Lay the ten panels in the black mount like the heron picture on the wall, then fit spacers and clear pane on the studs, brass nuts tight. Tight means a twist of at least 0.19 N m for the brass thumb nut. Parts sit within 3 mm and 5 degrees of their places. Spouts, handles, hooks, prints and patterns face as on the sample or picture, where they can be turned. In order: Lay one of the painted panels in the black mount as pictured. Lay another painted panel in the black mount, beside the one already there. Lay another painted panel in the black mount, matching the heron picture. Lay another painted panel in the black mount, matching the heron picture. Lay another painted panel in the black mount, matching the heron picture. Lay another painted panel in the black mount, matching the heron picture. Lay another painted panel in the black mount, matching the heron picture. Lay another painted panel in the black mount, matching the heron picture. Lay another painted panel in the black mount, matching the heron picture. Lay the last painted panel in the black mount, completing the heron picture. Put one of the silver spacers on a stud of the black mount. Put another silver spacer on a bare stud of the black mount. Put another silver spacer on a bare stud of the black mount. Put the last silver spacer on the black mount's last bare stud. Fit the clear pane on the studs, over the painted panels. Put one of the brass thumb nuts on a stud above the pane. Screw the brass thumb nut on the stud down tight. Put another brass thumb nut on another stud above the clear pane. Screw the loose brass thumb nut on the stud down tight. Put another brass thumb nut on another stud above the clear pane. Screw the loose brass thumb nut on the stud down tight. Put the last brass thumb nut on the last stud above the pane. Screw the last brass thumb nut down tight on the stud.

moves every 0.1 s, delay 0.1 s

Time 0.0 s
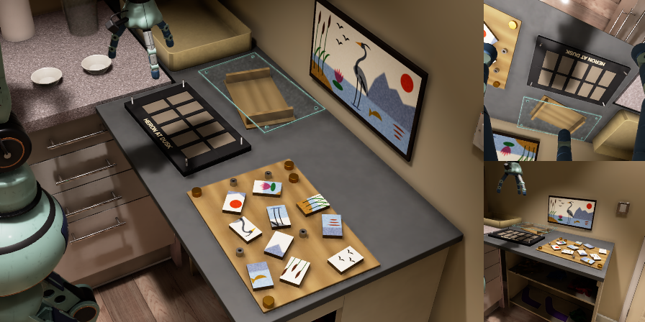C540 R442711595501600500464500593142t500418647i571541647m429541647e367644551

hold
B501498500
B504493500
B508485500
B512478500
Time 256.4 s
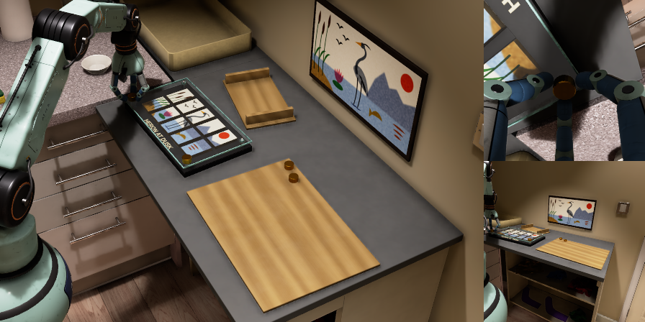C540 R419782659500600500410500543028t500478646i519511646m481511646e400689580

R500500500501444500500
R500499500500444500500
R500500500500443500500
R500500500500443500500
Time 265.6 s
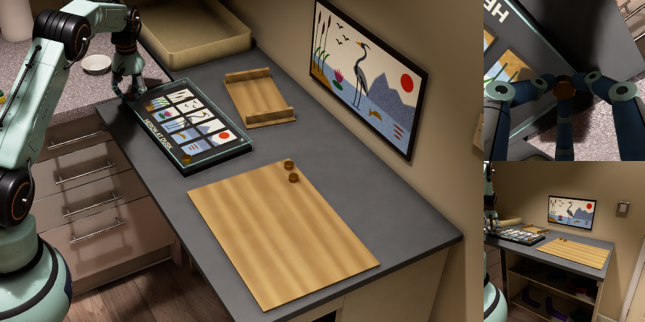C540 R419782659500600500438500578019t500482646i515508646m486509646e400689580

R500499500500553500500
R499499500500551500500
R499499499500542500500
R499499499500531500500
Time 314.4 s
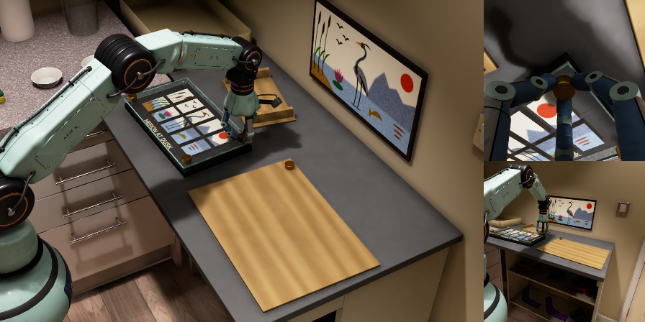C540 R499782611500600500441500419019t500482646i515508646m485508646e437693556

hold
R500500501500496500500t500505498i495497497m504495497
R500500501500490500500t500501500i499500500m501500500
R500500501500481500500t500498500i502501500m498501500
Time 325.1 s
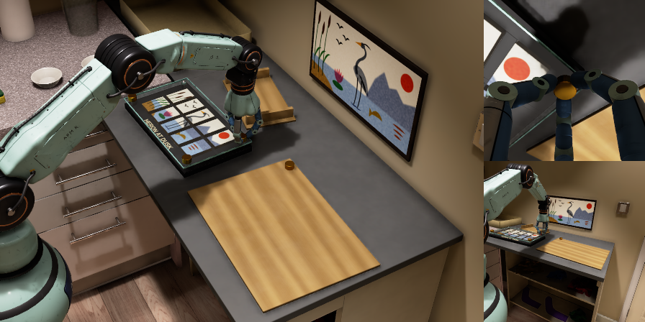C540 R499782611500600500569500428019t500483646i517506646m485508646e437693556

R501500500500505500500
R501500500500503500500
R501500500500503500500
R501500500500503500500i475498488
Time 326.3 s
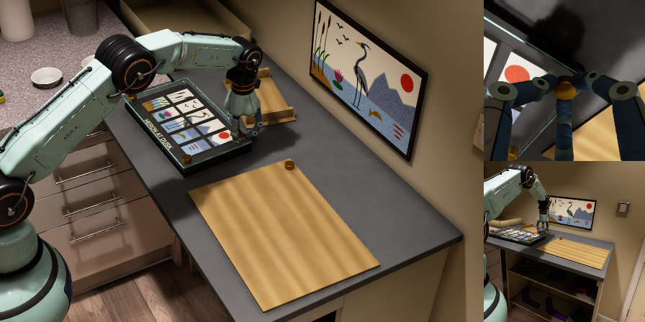C540 R499782611499600500557500418019t500483646i516508646m485508646e437693556

Ri475498488m518486488
hold
hold
Rt500508497i488497495m510493495
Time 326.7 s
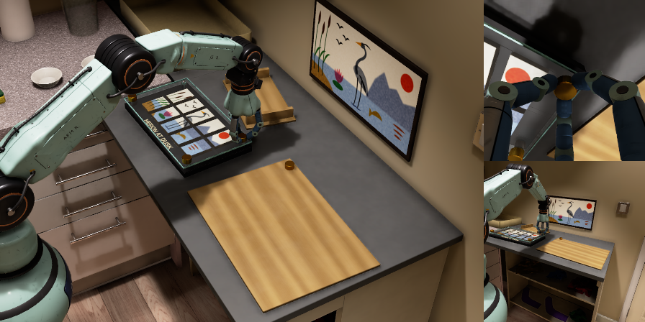C540 R499782611499600500554500416019t500483646i516508646m485509646e437694556

Rt500501500i500499500m501500500
Rt500498500i502501500m498501500
Rt500496500i503503500m496501500
Rt500496499m496501499
Ri502502500
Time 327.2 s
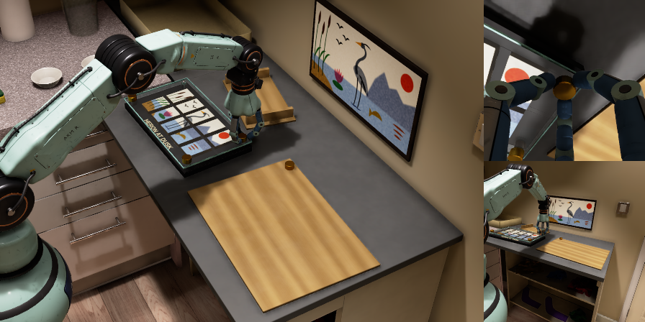C540 R499782611500600500553500415025t500480646i519509646m482510646e437694556

Ri502501500m499501500
hold
R500497500
R500491500
R500486500500500499500i500501500
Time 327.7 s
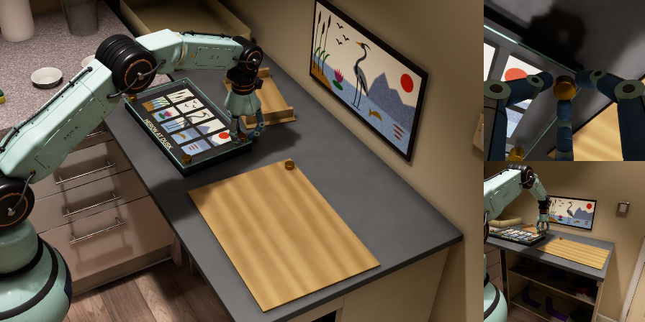C540 R499782611499600500553500415029t500478646i520510646m480511646e437693556

R500485500t500499500m499500500
R500488500i500501500
Rt500499501
Rt500499501
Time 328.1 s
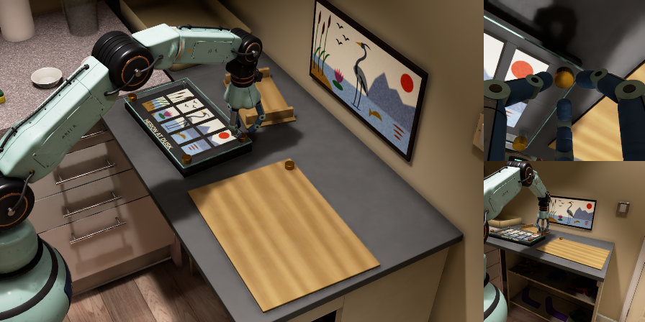C540 R499776611500600500553500415031t500477646i520511646m480511646e436691555

R500500500i500501500
hold
B503502500
B511508500
B522517500
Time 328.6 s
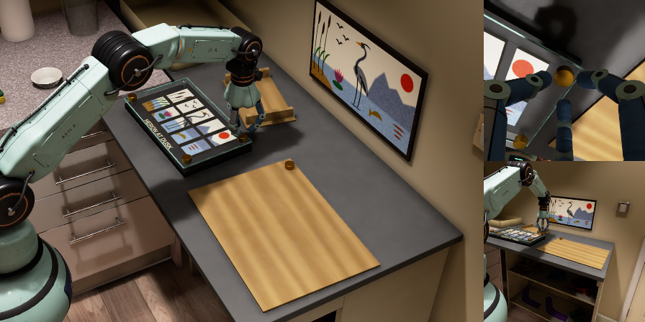C540 R500775611500600500553500415032t500476647i520512646m479511646e437691557

B531524500
B536528500
R501501501499500500500 B537528499
B533525499
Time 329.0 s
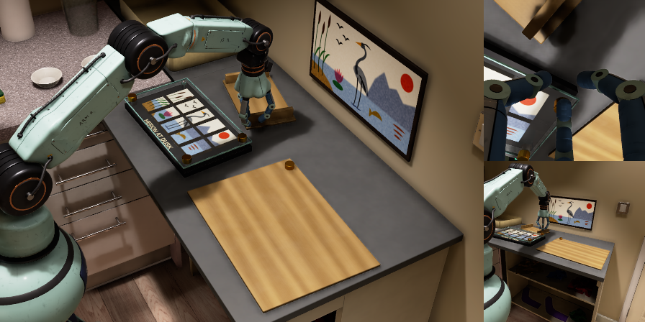C540 R508776624500600500553500415032t500476647i520512646m479511646e444691569

B524519500
B513511500
R498498498
hold
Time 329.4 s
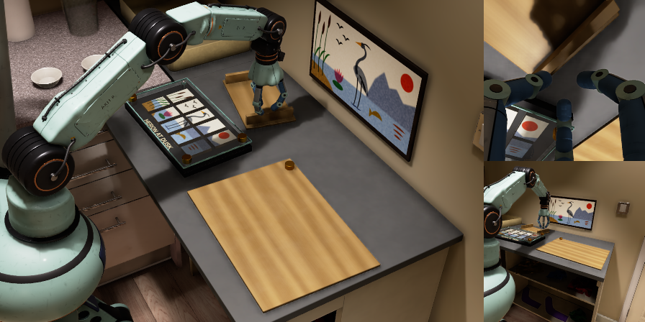C540 R516776637500600499553499415032t500476647i520512646m479511646e452691581

hold
hold
hold
hold
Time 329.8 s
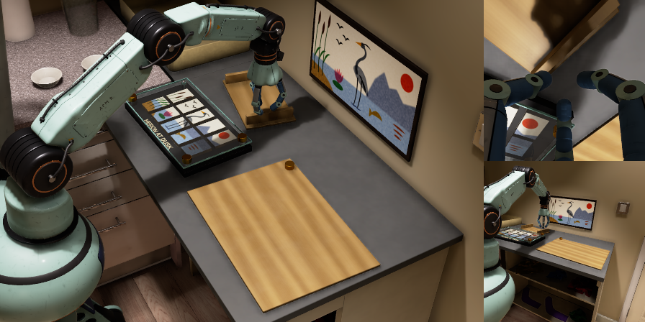C540 R515775636501600500553499415032t500476647i520512646m479511646e451691581

hold
R502500495500495500500
R504500488500488500500
R508500477500477500500
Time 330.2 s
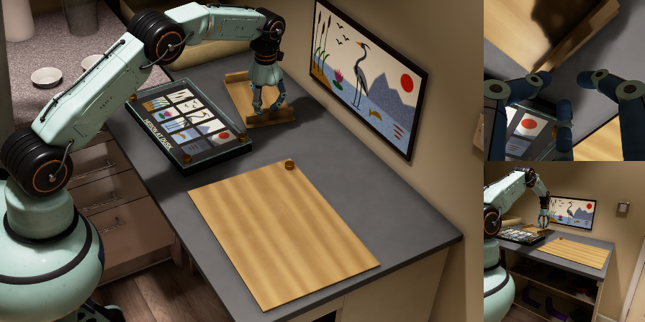C540 R515776634501600500558499418032t500476647i520512646m479511646e452690579

R511499468500468500500
R513499463500463501500
R515500460500460501500
R515500460501459500500
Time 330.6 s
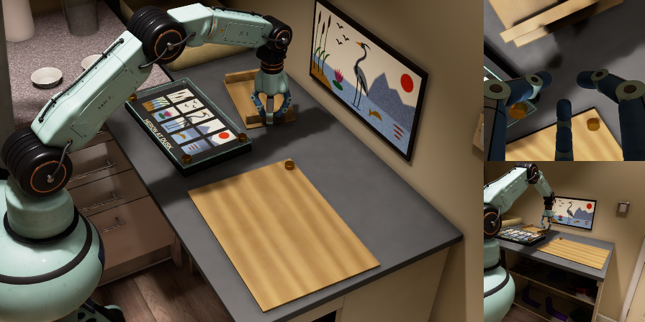C540 R520775620500600500589500455032t500476647i520512646m479511646e454685571

R514499459500458500500
R514500459500457500500
R515501460500458501500
R514504462500461501500
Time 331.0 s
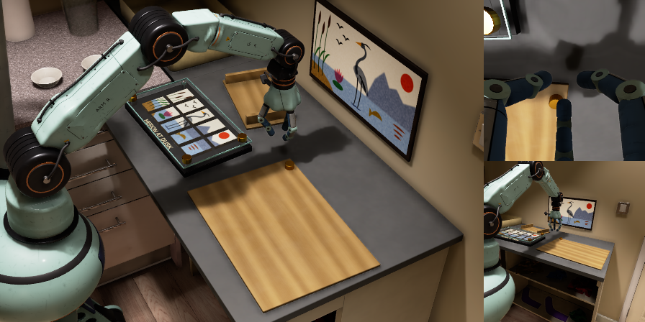C540 R527775602500600501599499516032t500476647i520512646m479511646e456682563

R512509466500464500500
R508513478500476500500
R503515490499489500500
R501510498
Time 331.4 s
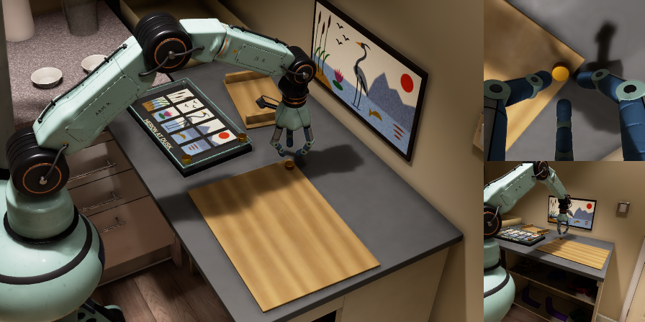C540 R531780590500600501583500556032t500476647i520512646m479511646e459683559

R500503500
hold
hold
R499508501
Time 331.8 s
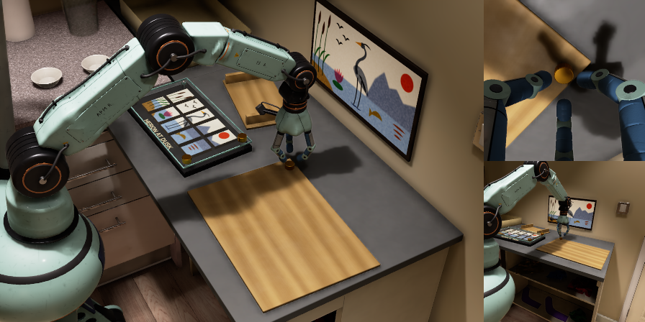C540 R531781590500600500582500557032t500476647i520512646m479511646e459683559

R498516501
R499518500
R500516500
R500510500
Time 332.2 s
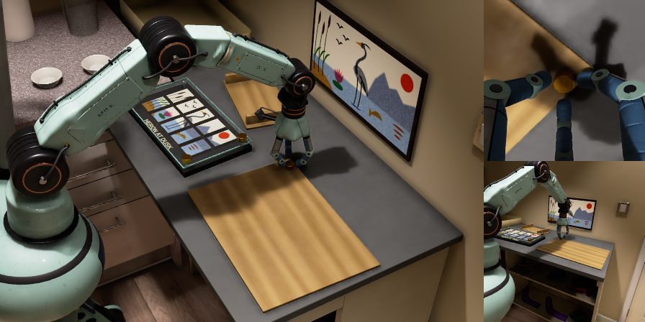C540 R531788590500600500582500557032t500476647i520512646m479511646e460686560

hold
hold
Rt500505500i496498501m504498501
Ri496498500
Rt500505500i496497500m504498500
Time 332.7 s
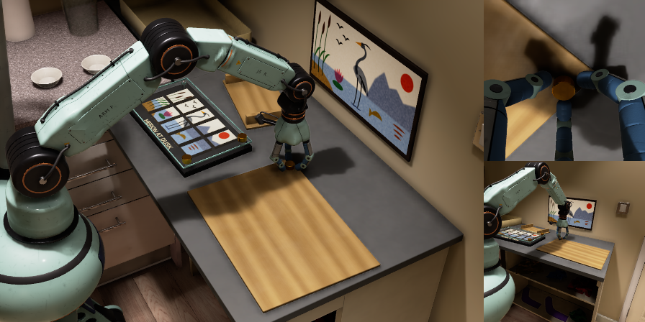C540 R531789590500600500582500557028t500478647i519511647m481511647e461686560

Rt500505500i495497500m505497500
Rt500505500m505497500
Rt500502499i498499499m503499499
Rt500505497i493496496m507496496
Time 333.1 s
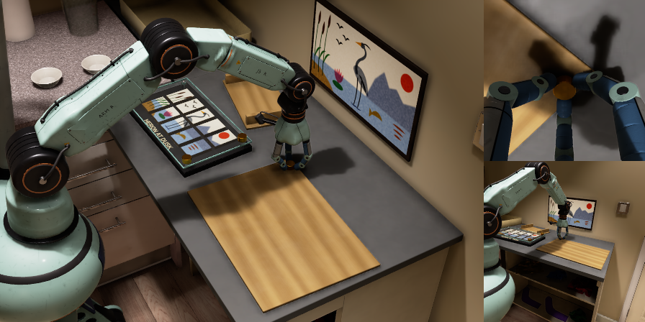C540 R531789590500600500582500557021t500482648i516510648m483509648e461686560

R500502500500499500500t500509495i489493493m512493493
Rt500510495i488493493m513492493
hold
Rm512493494
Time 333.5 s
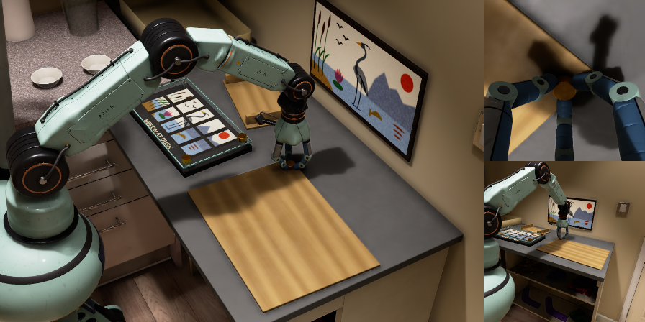C540 R531789590500600500582500558019t500483646i515509646m484509646e461686560

hold
hold
R499492500
R498483502500499500500
R494470509501491500500
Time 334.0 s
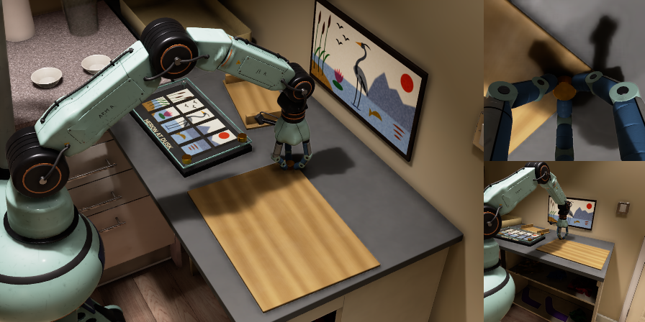C540 R531788590500600500582500558019t500483646i515509646m485509646e460685560

R487464517501482500500
R477475527500471500500
R470491536500462500500
R468498540500458500500
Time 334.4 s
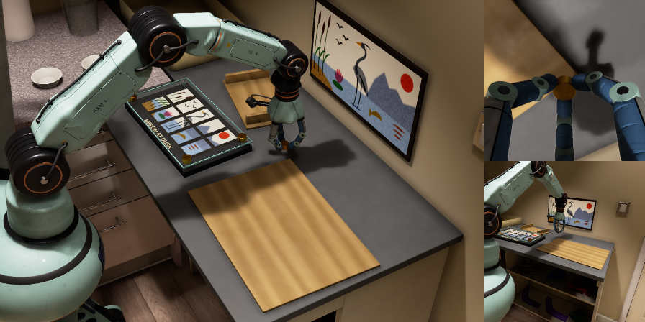C540 R523776599500600500558499581019t500483646i515509646m485509646e452678563

R468500540500458501500
R468501539500458501500
R468500539500457500500
R468499539501458500500
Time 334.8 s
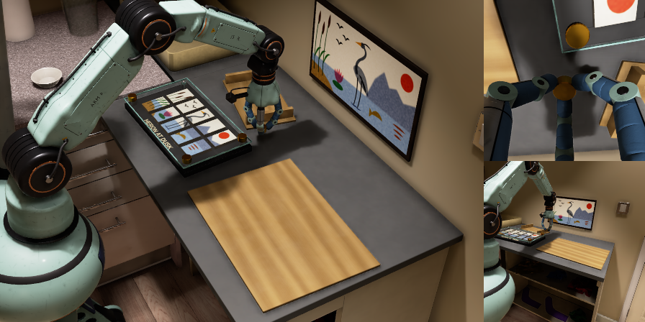C540 R511776614500600500506500600019t500483646i515509646m485509646e448676568

R467500539501458501500
R467500539500458501500
R468500539500458500500
R468500539501458500500
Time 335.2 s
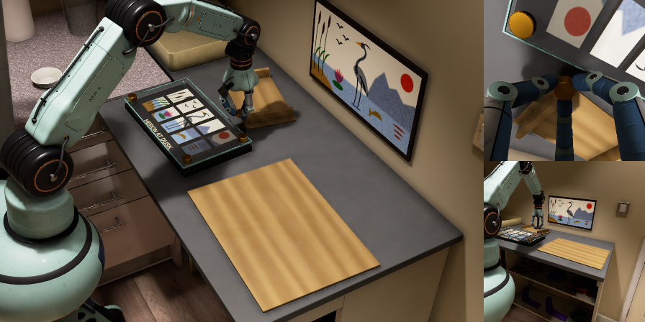C540 R497776632500600500445500584019t500483646i515509646m485509646e442676576

R468500539501458501500
R468500539500458501500
R468500539501458500500
R468500539501458500500
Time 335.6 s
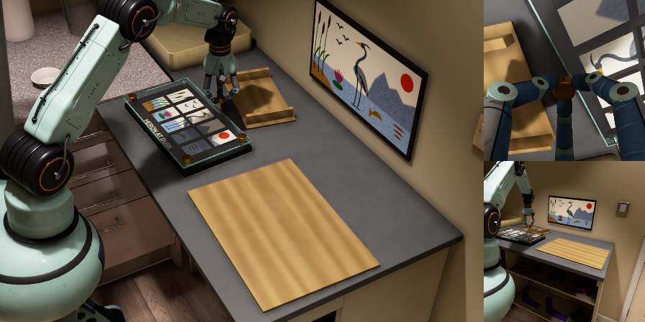C540 R483775649500600500406500534019t500483646i515509646m485509646e436679585

R469500539500459500500
R468501539500458501500
R468500538501459501500m511492493
R469500537501460501500
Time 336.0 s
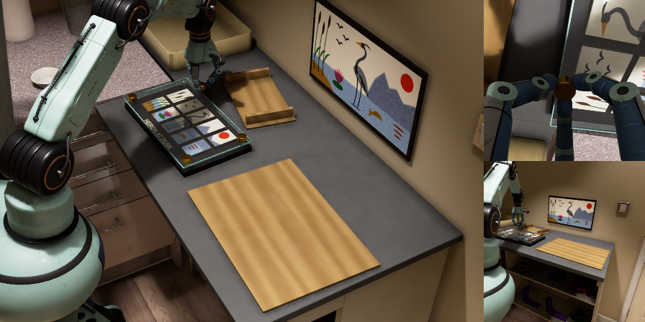C540 R467776668500600499407499464019t500483646i515509646m485509646e429686597

R472502534501463500500
R480505525501474500500
R489507514501485500500
R496505506500493500500
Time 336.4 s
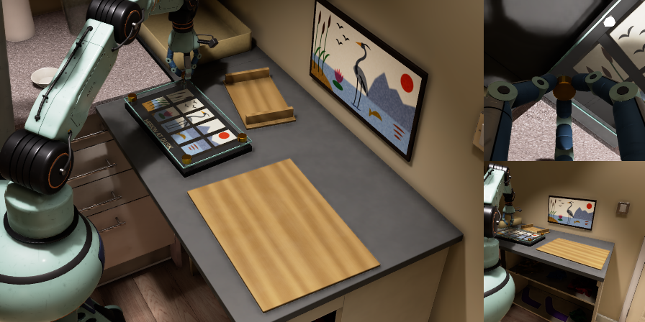C540 R456777681500600500433500426019t500483646i515509646m484509646e425693604

R499501501500498500500
R500500500
hold
hold
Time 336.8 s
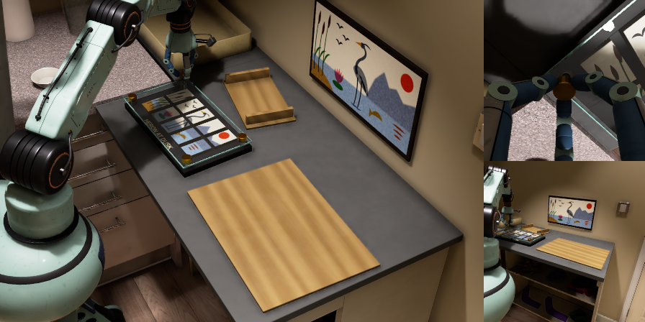C540 R456778682500600500436500423019t500483646i515509646m484509646e425694604

R501501499
R501502498501500500500
R501503498
R501504499
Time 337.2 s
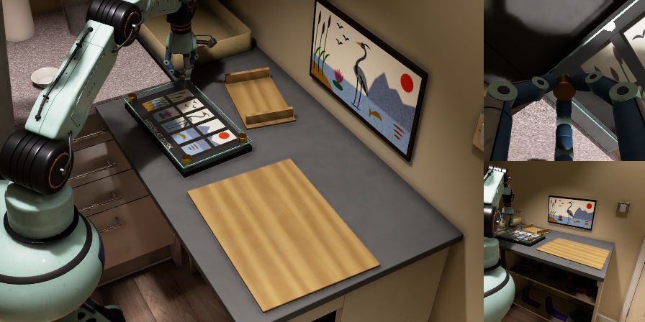C540 R456778681500600500436500423019t500483646i515509646m484509646e425693604

R500505500
R500506500
R500506500
R500505500
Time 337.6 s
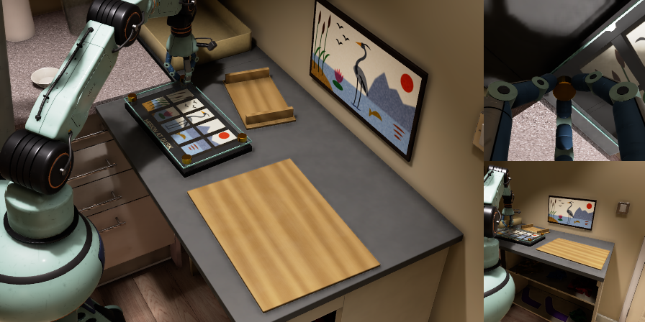C540 R456781681500600500436500423019t500483646i515509646m484509646e425694604

hold
R500500500
hold
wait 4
R501500500500512500500
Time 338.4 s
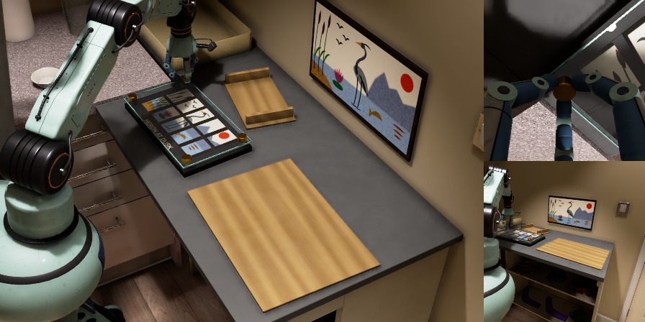C540 R456781681500600500436500423019t500483646i515509646m484509646e425694604

R501500500500525500500
R501500500500539500500
R500501500500550500500
R500501500499556500500
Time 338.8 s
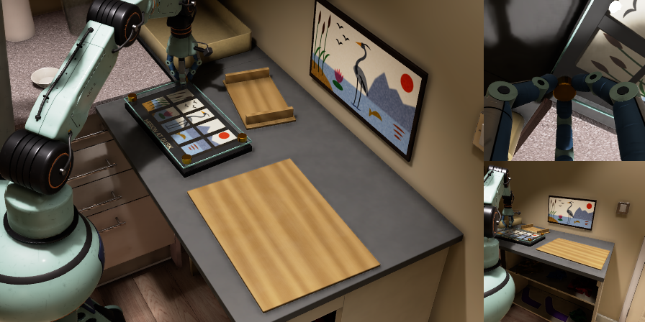C540 R456781681500600501409500458019t500483646i515509646m484509646e425694604

R501500500499557500500
R501500500500556500500
R501500500500557499500
R501501500500557499500
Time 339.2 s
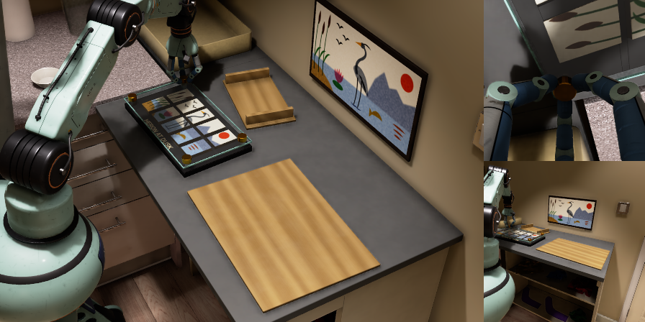C540 R456781681500600500414500550019t500483646i515509646m484510646e425694604

R501501500500557500500
R501500500500557500500
R501501500500556500500
R501501500500556500500
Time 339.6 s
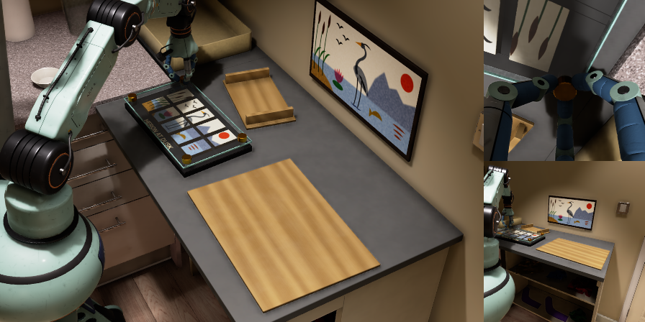C540 R456781681500600500471500596019t500483646i516508646m485510646e425694604

R501500500500556500500i487495494m510491495
R501501500499556500500
R501501500499556500500
R501501500500557499500
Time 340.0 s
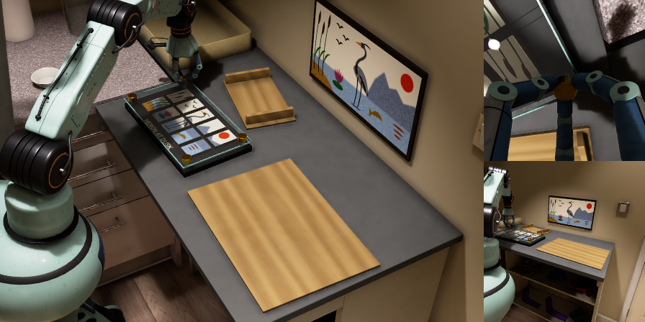C540 R456781681500600500561500579019t500483646i516508646m485509646e425695604

R501501500500556499500
R501501500500556500500
R502501500500556500500
R502501499500557499500
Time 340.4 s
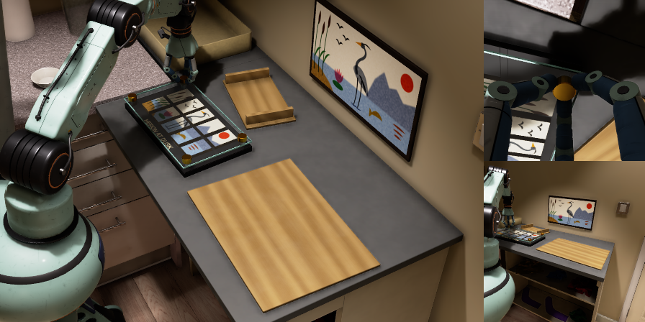C540 R456781681500600500600500506019t500482646i515508646m485508646e425695604

R501501499499557499500
R501501499499557500500
R501501500500556500500
R501501499500556499500
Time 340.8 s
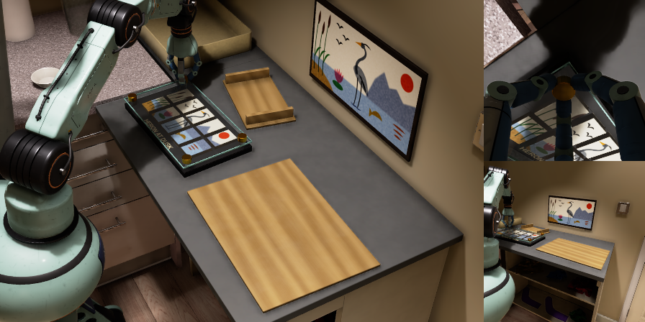C540 R456781681499600500570500429019t500482646i515508645m484508646e425695604

R501501499500556499500i489496495
R501501500500556500500
R501501500500552500500
R501501500499533500500
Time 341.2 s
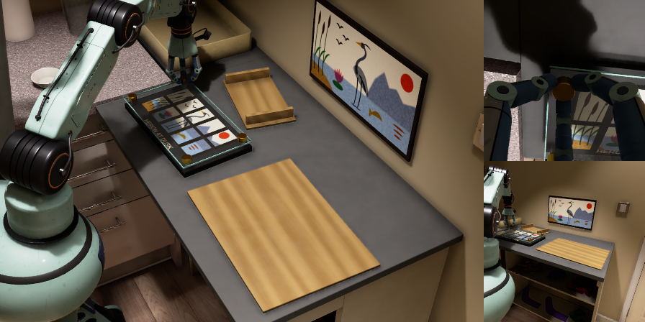C540 R456781681499600501496501400019t500482646i514508645m484508646e425694604

R500501500499512500500
R500501500500502500500
hold
hold
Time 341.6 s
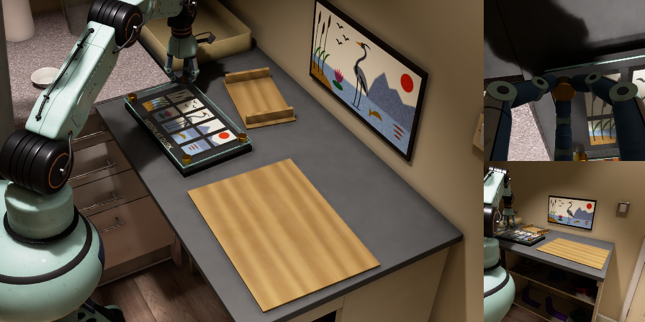C540 R456781681499600500485500401019t500482646i514509645m484508646e425694604

R501501500500496500500t500508497i492496497m509495496
R501501500500491500500t500503499i497499499m503498499
R500501500500481500500t500499500i501500500m499501500
R500501500500470500500t500497500i503501500m498502500
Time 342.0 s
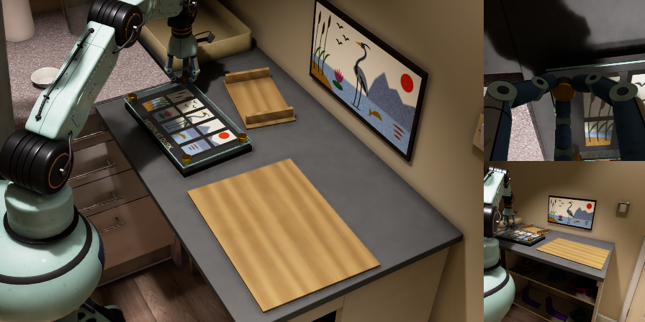C540 R456781681499600500500500400021t500481646i514510646m482508647e425695604

R500501500500458500500t500497500
R500500500500448500500
R500500500500444500500
R500500500501443500500i501500500
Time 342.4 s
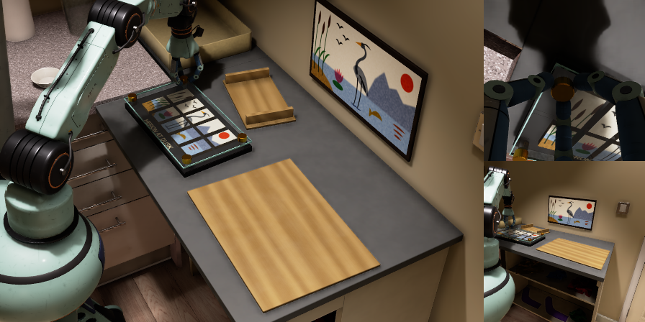C540 R456782681500600500566500425026t500478647i517510646m481510647e425695604

R500500500501444501500
R500499500500444501500i501501500m500501500
R500500500500444500500
R500500500500443500500
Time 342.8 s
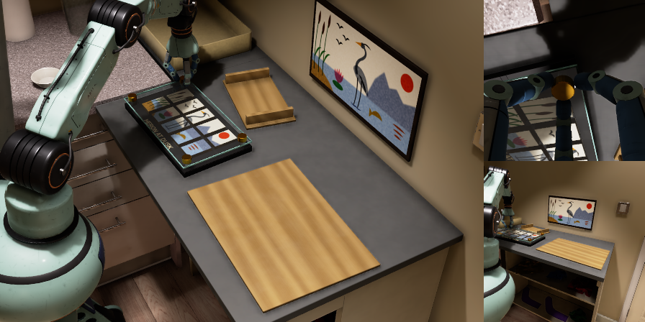C540 R456782681500600500600500500027t500478647i518511646m481510647e425695604

R500499500500444500500
R500500500500443501500
R500500500500443501500t500499500i501500501
R500500500500444500500
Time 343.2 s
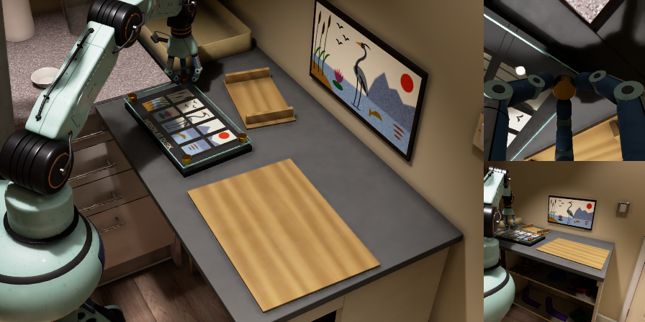C540 R456782681500600500566500575028t500478647i518511646m481511647e425695604

R500500500500443500500
R500500500500443501500
R500500500500443501500
R500500500501444500500
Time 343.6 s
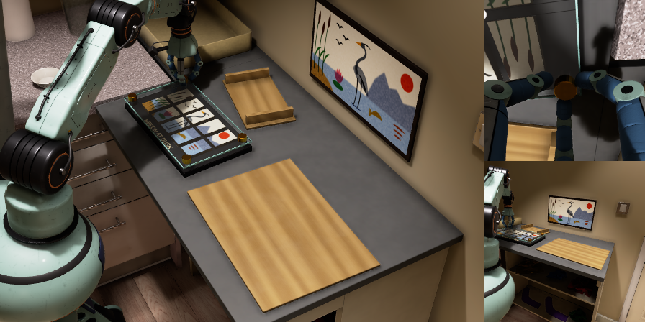C540 R456781681500600500487500599029t500477647i519511647m481511647e425695604

R500500500501444500500
R500500500500443500500
R500500500500444500500
R500500500500444500500
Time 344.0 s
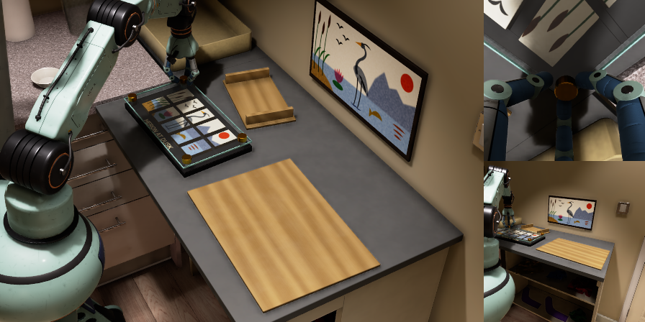C540 R456781681500600501417500556029t500477647i519511647m481511647e425694604

R500500500500444500500
R500500500500443500500
R500500500500443501500
R500500500500444501500
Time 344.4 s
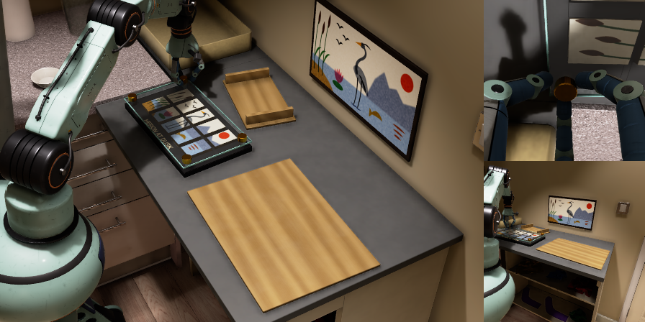C540 R456781681500600501401500484029t500477647i519511647m481511647e425694604

R500500500500444500500
R500499500500448500500
R500500500500467500500
R500500500501488500500
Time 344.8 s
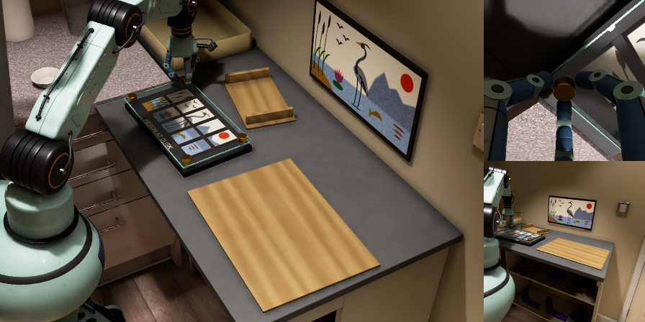C540 R456781681500600500443500418029t500477647i519511647m481511647e425695604

hold
hold
R499500500500505500500t500505500i495497500m505498500
R499500500500510500500
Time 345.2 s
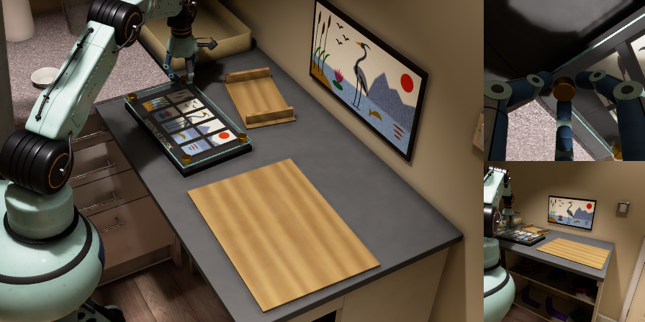C540 R456781681500600501442500418027t500478647i518511647m482511647e425694604

R499500500499519500500t500505500i495497500m505497500
R500500500499529500500t500501500i499499499m501499499
R500500500500541500500t500504498i494497497m505496497
R500500500500551499500t500508496i489495494m510493494
